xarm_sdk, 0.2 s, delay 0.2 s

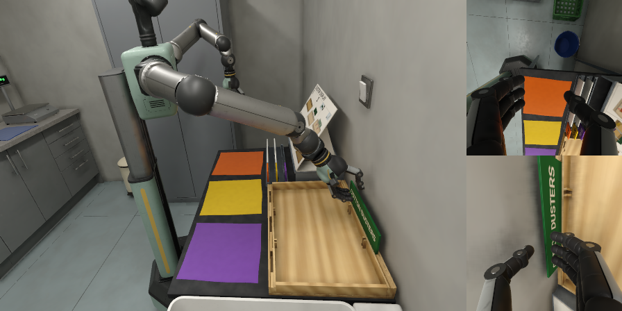R 649 -566 159, 61 -18 -77, -75 21 -63, 27, tips 0 -26 146, 23 19 146, 0 19 146, -23 19 146. L 402 233 271, 0 0 -100, 96 -27 0, 65, tips 0 42 145, 23 -40 147, 0 -40 147, -23 -40 147. Base. Camera 216 -1206 682, 9 89 -45, 98 -16 -11
right.set_servo_cartesian([649.4, -566.3, 159.1, -140.7, -0.5, -105.8])
right.set_gripper_position(184)
right.move_thumb(0.0, -26.2, 145.8)
right.move_index(23.0, 18.7, 146.4)
right.move_middle(0.0, 18.7, 146.1)
right.move_ring(-23.0, 18.5, 146.0)
left.set_servo_cartesian([401.8, 232.8, 271.2, 179.9, -0.3, 74.6])
left.set_gripper_position(436)
left.move_thumb(0.0, 42.2, 144.9)
left.move_index(23.0, -40.1, 146.7)
left.move_middle(0.0, -40.1, 146.7)
left.move_ring(-23.0, -40.1, 146.7)
base.move(0.0, 0.0, 0.0)

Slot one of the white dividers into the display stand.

right.set_servo_cartesian([587.3, -495.1, 170.7, -145.5, -0.3, -105.3])
right.set_gripper_position(141)
right.move_thumb(0.0, -20.5, 144.7)
right.move_index(23.0, 18.6, 146.5)
right.move_middle(0.0, 18.6, 146.2)
right.move_ring(-23.0, 18.7, 145.9)
left.set_servo_cartesian([400.8, 232.7, 271.6, 179.8, -0.2, 74.6])
left.set_gripper_position(435)
left.move_thumb(0.0, 41.8, 145.5)
left.move_index(23.0, -39.6, 146.7)
left.move_middle(0.0, -39.6, 146.7)
left.move_ring(-23.0, -39.6, 146.7)
